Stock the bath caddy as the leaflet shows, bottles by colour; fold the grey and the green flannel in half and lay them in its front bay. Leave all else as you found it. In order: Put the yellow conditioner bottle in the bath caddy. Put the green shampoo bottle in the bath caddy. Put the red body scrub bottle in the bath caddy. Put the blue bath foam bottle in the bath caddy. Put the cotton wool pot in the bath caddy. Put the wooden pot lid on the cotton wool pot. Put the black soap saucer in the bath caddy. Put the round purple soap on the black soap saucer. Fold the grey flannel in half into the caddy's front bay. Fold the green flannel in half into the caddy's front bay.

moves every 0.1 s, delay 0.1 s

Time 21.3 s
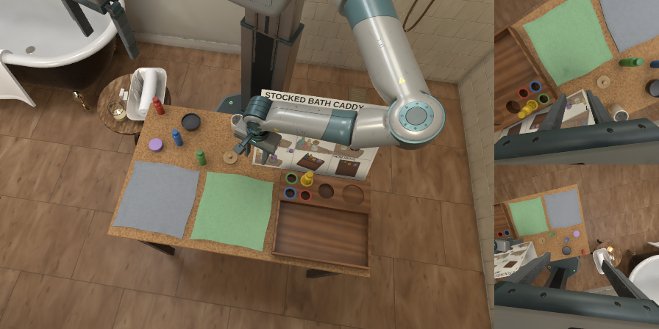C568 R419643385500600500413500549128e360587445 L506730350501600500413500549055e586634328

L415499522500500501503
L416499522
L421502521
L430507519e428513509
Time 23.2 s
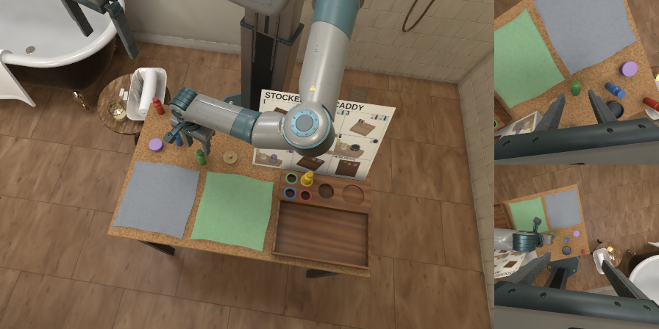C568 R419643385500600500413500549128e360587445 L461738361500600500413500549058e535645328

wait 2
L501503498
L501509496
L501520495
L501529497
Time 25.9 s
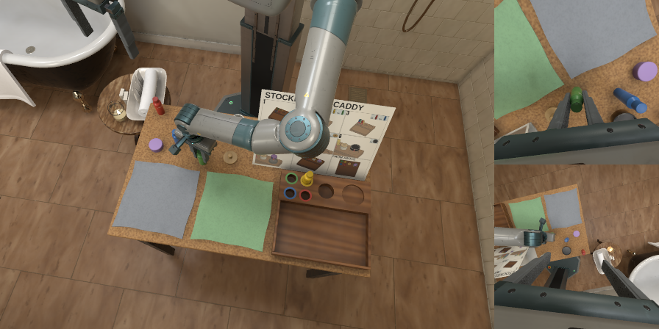C568 R419643385500600500413500549128e360587445 L461754359500600500413500549028e534654331

L542456491500509500500e540465483
L558460487500512500500
L571471484501514500500
L578484483501515499500
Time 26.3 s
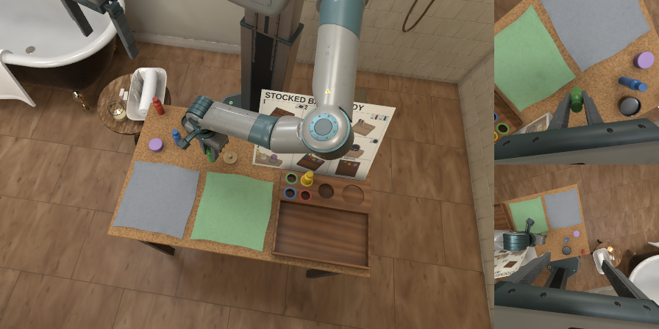C568 R419643385500600500413500549128e360587445 L471742357500600499417500555028e545645327

L582493482501515499500e579482499
L583498482500515499500e580482504
L583498482500514499500e582481509
L583499482500514499500e582483515
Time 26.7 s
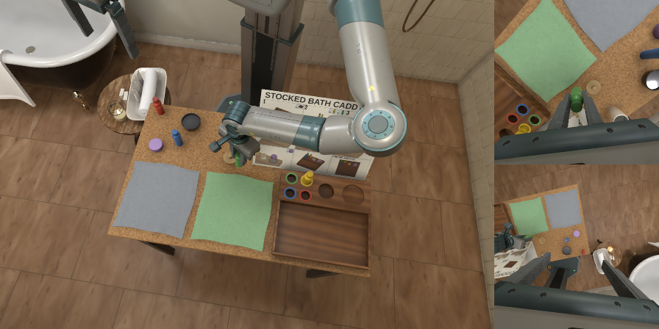C568 R419643385500600500413500549128e360587445 L499738350500600500428500569028e570638325

L583499483500514499500e583484521
L583499482500514500500e579481526
L578499483500513500500e574482529
L570499485500512500500
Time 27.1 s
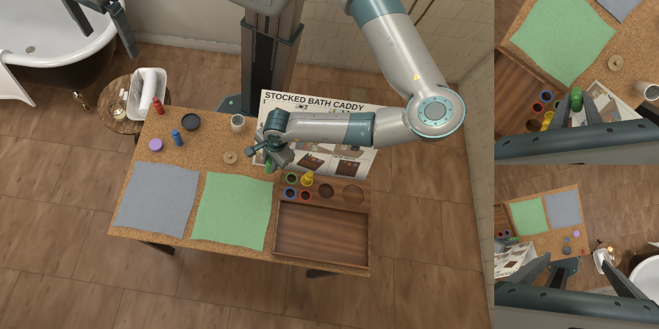C568 R419643385500600500413500549128e360587445 L524738344500600500439500580028e596633331

L553500490500509499500
L537501493500507499500
L520504497
L509506499
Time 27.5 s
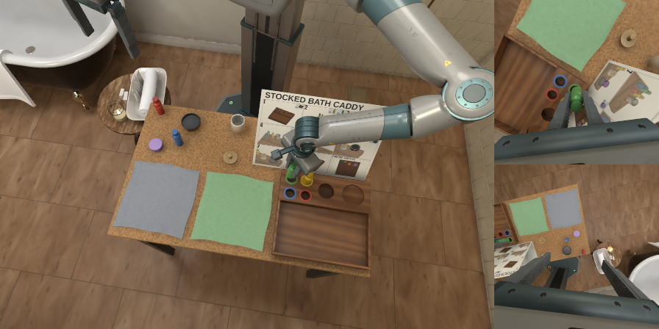C568 R419643385500600500413500549128e360587445 L541738340500600501448499585028e614629339

L503506501
L501505501
hold
hold
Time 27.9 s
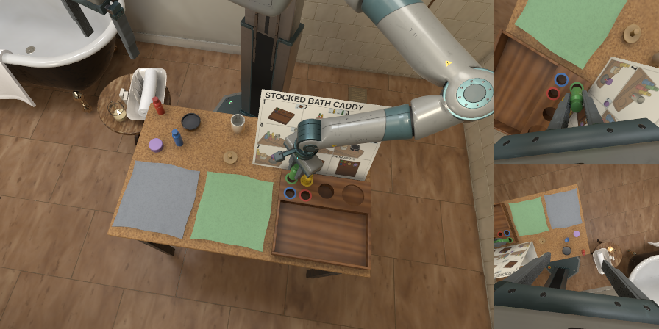C568 R419643385500600500413500549128e360587445 L542741340500600501449499586028e615629340

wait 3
L499499501
L498499502
hold
hold
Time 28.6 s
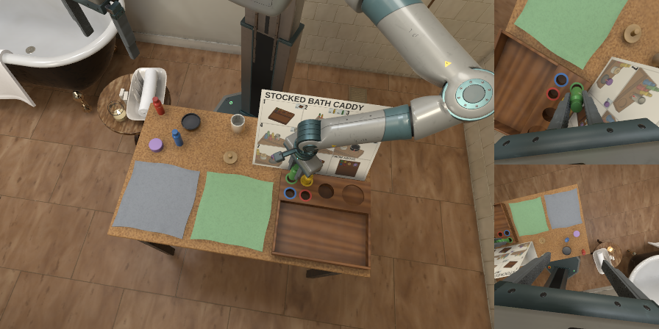C568 R419643385500600500413500549128e360587445 L542741340500600501449500586028e615630340

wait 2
L499502501
L499505501
L499511501
L500515501
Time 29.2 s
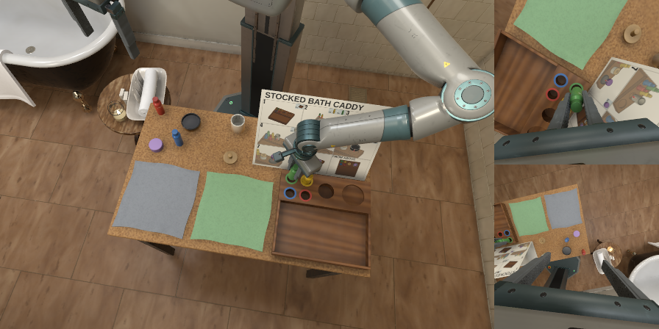C568 R419643385500600500413500549128e360587445 L542742340500600501449500586028e615630340

L500518501
L500518501
L500517501
L500516501
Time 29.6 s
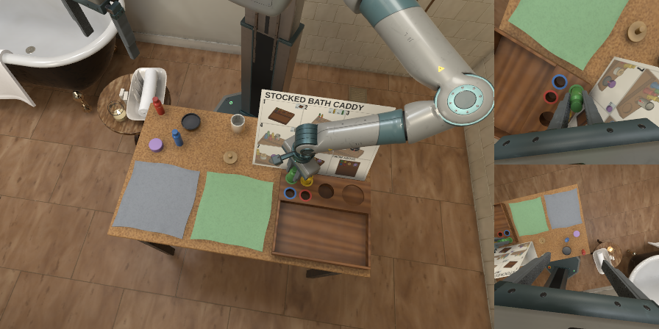C568 R419643385500600500413500549128e360587445 L542746340500600501449499586028e613633339

L500513502
L500511501
L500507501
hold
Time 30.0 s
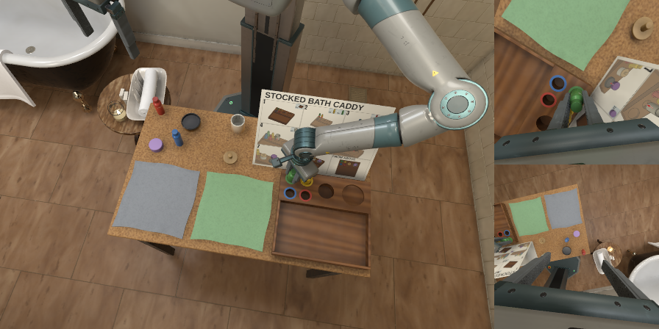C568 R419643385500600500413500549128e360587445 L542752340500600501449499586028e611635339

hold
hold
hold
L500500502500500500513
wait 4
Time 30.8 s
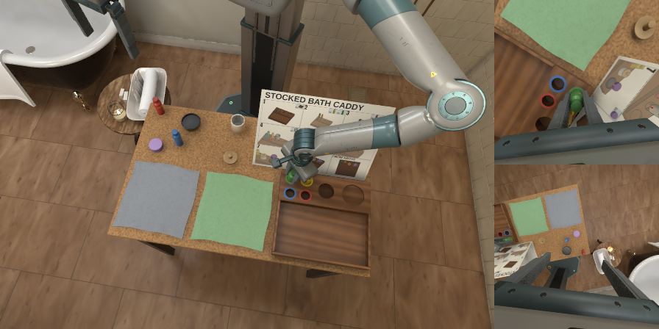C568 R419643385500600500413500549128e360587445 L542753340500600500449500586028e611636339

L500499501
L500497501e498497498
L500489501e501493499
L499479501e504488500
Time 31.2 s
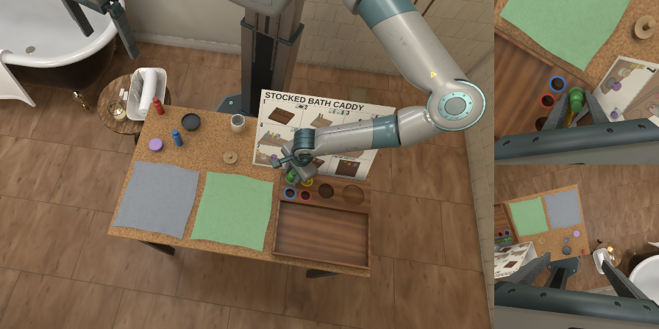C568 R419643385500600500413500549128e360587445 L542753340500600501449500586041e611636339

L499461501e510481503
L496448503e512477504
L485444509499501501500e505478500
L472450518499501501503e491484492
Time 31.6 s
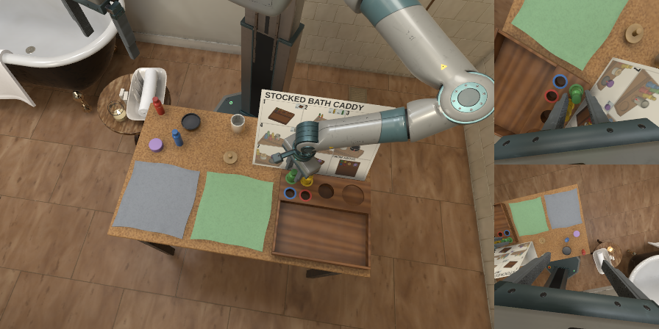C568 R419643385500600500413500549128e360587445 L541741340500600500449500586041e614631340

L455466528499502502500e466492480
L440480536498502502500
L430491542498503503500
L424496546498503503503
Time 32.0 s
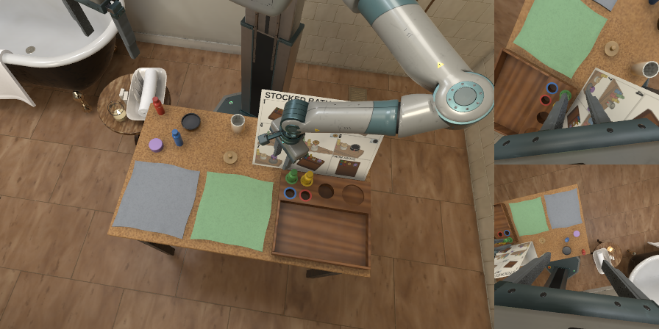C568 R419643385500600500413500549128e360587445 L528731348498600498450500587044e607627335

L422498548498503504500e413522473
L422499549498503504500e407524479
L421499549498503505500e403522486
L421499549499503504504
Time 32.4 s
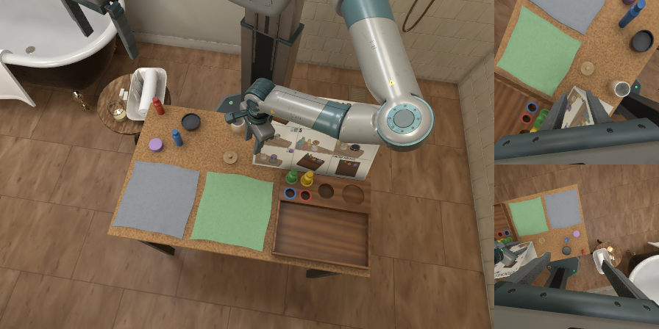C568 R419643385500600500413500549128e360587445 L506730360495600496453501588047e581634326

L421499548499503505500
L421499548499503504500
L422499548498503505500e407518514
L421498549498503505504
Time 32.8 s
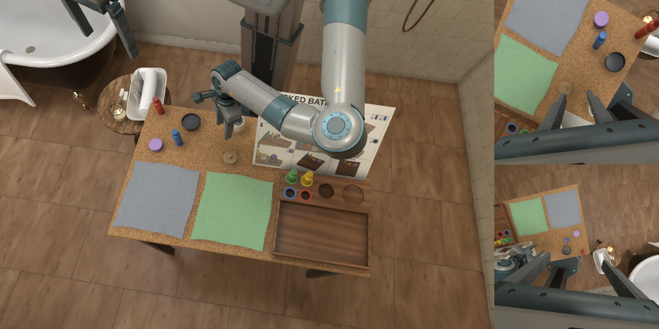C568 R419643385500600500413500549128e360587445 L479731377490599495456500590051e550641325

L422498549498504505500
L422498549499504504500
L422498548499503504500e420511536
L422499548498503505504e424509540
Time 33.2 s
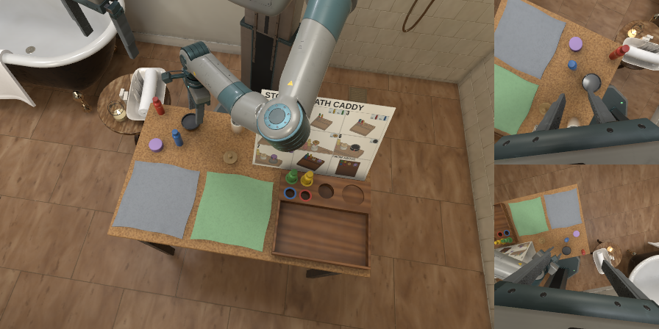C568 R419643385500600500413500549128e360587445 L454730391486599494459500591055e522646333

L422499548498503505500e428507543
L424499547498503505500e434507546
L431503543499503505500e444509545
L440509537499503505500e455511541
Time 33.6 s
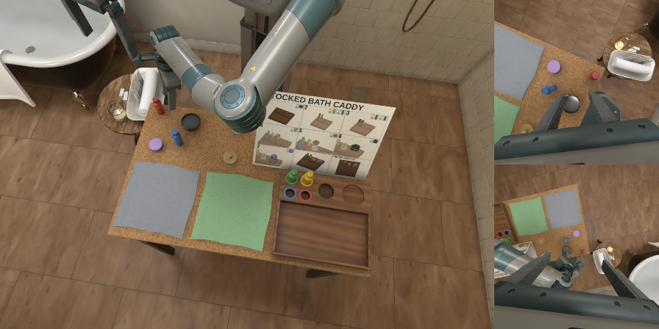C568 R418643385500600500413500549128e360587445 L430731406482598492462500592059e498649346

L456515527
L472519517
L486518508
L495515503
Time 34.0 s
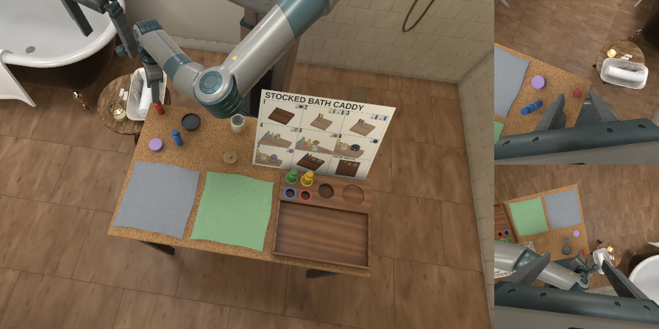C568 R418643385500600500413500549128e360587445 L416734414479597492464500593059e486652358

L499509501
hold
hold
hold
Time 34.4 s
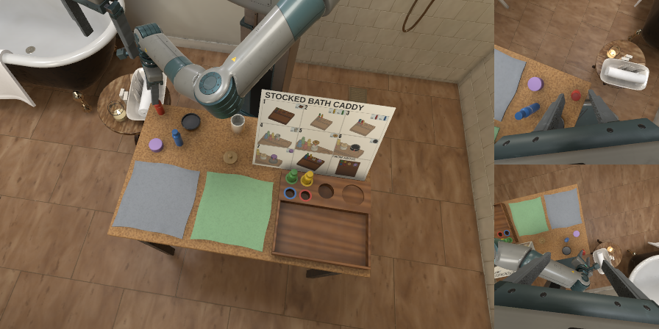C568 R419643385500600500413500549128e360587445 L414738415478597492464500593059e485655359

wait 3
L502499500
L503499500
hold
L503499500
hold
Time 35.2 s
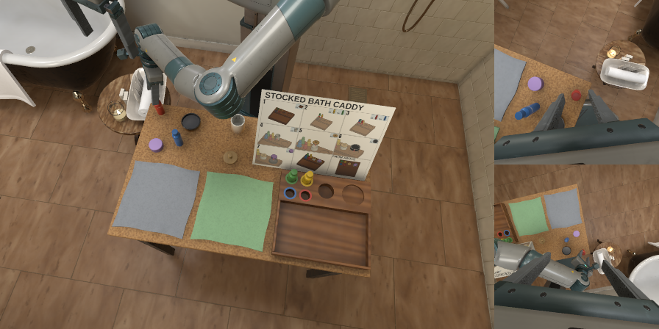C568 R419643385500600500413500549128e360587445 L415738415478597492464500593059e485655359

hold
hold
L502507499
L502517498
L502532498
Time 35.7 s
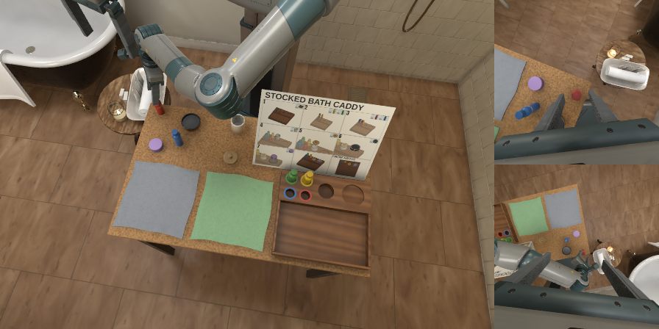C568 R419643385500600500413500549128e360587445 L415739415478597492464500593059e486655359

L502542499e504523509
L502542500
L502535501
L502522501
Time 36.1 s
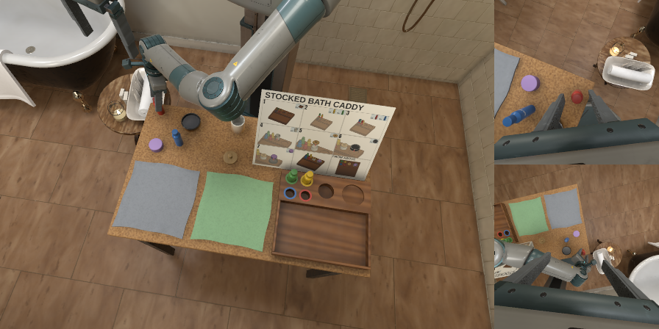C568 R419643385500600500413500549128e360587445 L415750414479597492464500593059e487661361

hold
hold
L501501500500500500460
L501500500500500500460
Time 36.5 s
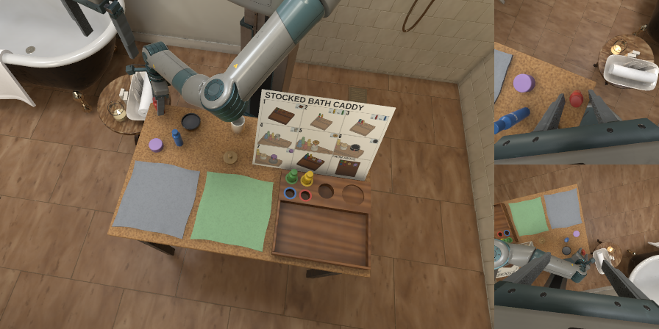C568 R419643385500600500413500549128e360587445 L415756414478597492464500593059e488665363

L501499500500500500460
L501499501500500501471
hold
hold
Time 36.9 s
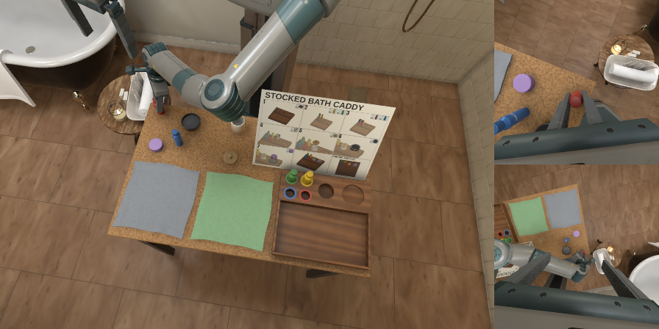C568 R419643385500600500413500549128e360587445 L415756414478597492464500593028e488665363

hold
L502490500
L503480499
L506460497
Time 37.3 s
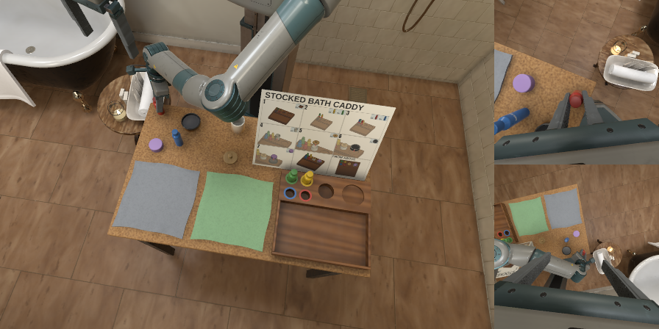C568 R419643385500600500413500549128e360587445 L415756414478597492464499593028e488665363

L510444493499499499500e500466481
L520432486499497499500e507458472
L531430479500495499500e516456465
L545438469500493500500e531462458
